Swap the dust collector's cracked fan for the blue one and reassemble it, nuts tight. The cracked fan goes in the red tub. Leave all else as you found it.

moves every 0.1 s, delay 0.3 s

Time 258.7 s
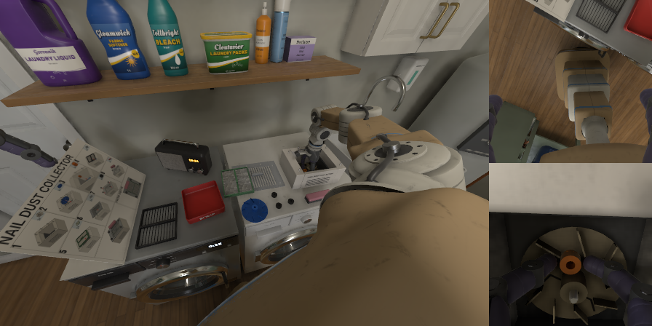C544 R578651393500600500482500598025t500479646i500520647e577556345 L416539280500600500571500571126t500575646i500426647e437477217 E455544

Rt500505500
Rt500505500i500495500
Rt500505498i500493497
Rt500509496i500486494
Rt500512494i500480491
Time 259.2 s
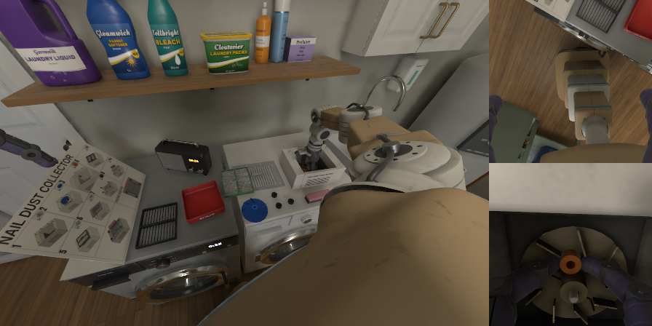C544 R578651393500600500482500598018t500483646i500517647e577556345 L416539280500600500571500571126t500575646i500426647e437477217 E455544

hold
R499498497t500513495
Rt500512495
hold
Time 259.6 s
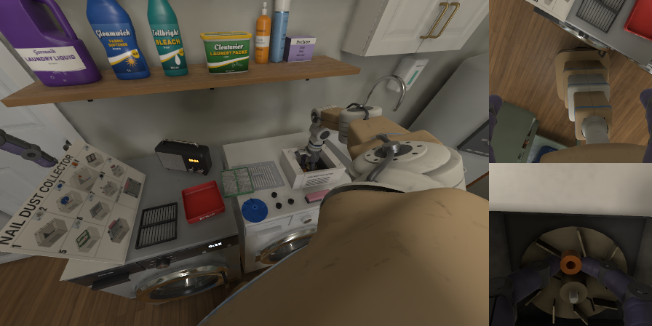C544 R578651393500600500482500598014t500485645i500515646e577557345 L416539280500600500571500571126t500575646i500426647e437477217 E455544

hold
R500494497
R500491497
R500488497
R500486497
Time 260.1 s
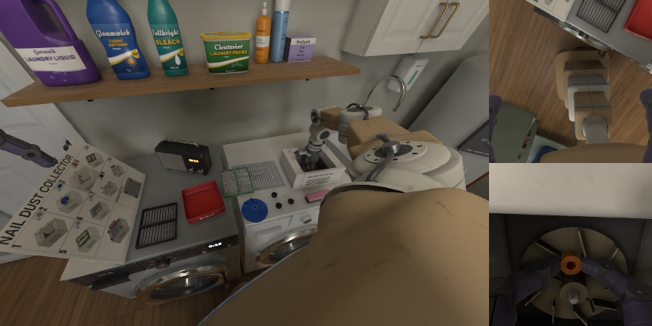C544 R578651393500600500482500598014t500485645i500515646e577557345 L416539280500600500571500571126t500575646i500426647e437477217 E455544

R500485497
R499485497
hold
R499495497
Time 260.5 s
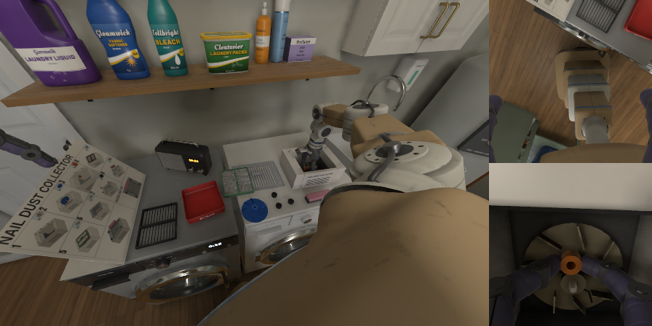C544 R578647393500600500482500598014t500485645i500515646e579554344 L416539280500600500571500571126t500575646i500426647e437477217 E455544

hold
R500498497
R500497497
R500489497
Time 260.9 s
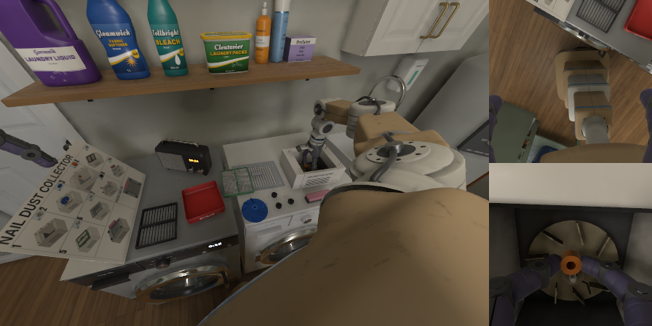C544 R578643393500600500482500598014t500485645i500515646e581552344 L415539280500600500571500571126t500575646i500426647e437477217 E455544

R500480497
R500475497
R499473497
R500473497
R499474497
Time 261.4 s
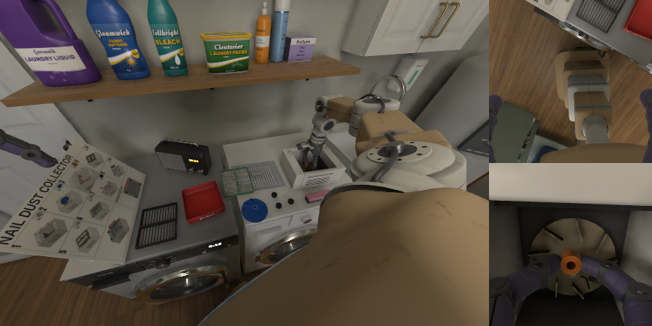C544 R578639393500600500482500598014t500485645i500515646e582550343 L416539280500600500571500571126t500575646i500426647e437477217 E455544

R499473498
R496473496500499499500
R485478487500494499500
R470486477500488500500
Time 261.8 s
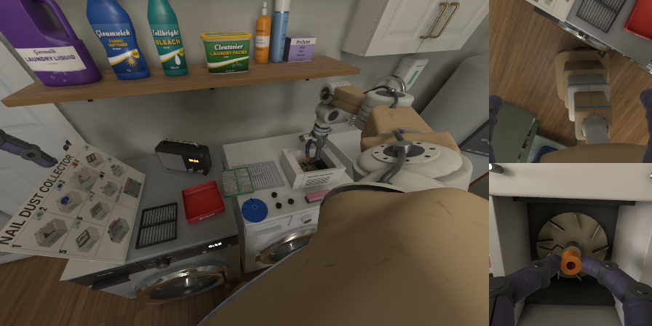C544 R578629393500600500482500598014t500485645i500515646e585546343 L415539280500600500571500571126t500575646i500426647e437477217 E455544

R459493470499485500500
R454499466499484500500
R453503467499484501500
R452505467499484501500e491497506
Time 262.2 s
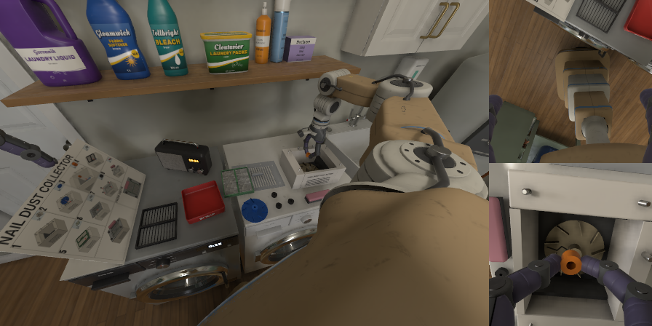C544 R572620389501600501473500596014t500485645i500515646e589539340 L415539280500600500571500571126t500575646i500426647e437477217 E455544

R451507466499484501500e485496509
R451508466499485501500e479498513
R453509467499485501500e475499514
R452510467500485501500
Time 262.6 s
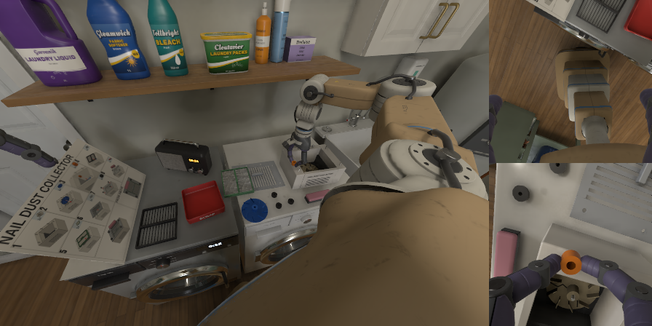C544 R552622375501600500451500587014t500485645i500515646e588539341 L416539280500600500571500571126t500575646i500426647e437477217 E455544

R452511467500485501500
R453513467499485501500
R454513467499485501500
R453514467499485501500
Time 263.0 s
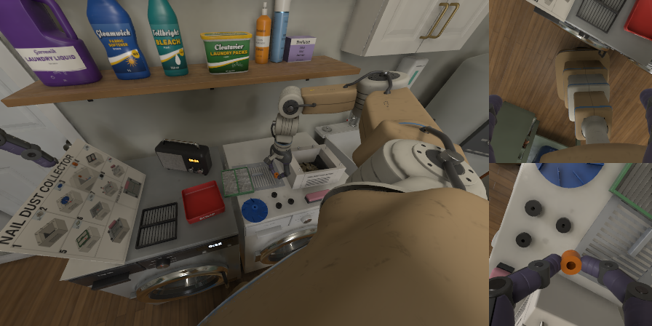C544 R532626362501600501433500574014t500485645i500515646e578537347 L416539280500600500571500571126t500575646i500426647e437477217 E455544

R454515467499485501500e448507506
R454517467500485501500
R456518468500485501500
R457519469500485501500
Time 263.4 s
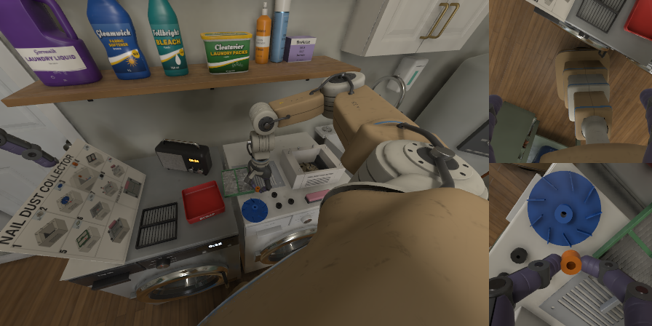C544 R512633348501600500418501558013t500485645i500515646e559540352 L416539280500600500571500571126t500575646i500426647e437477217 E455544

R458522470500485500500
R460525472500486500500
R468526476500488501500e460517483
R477524482500490501500
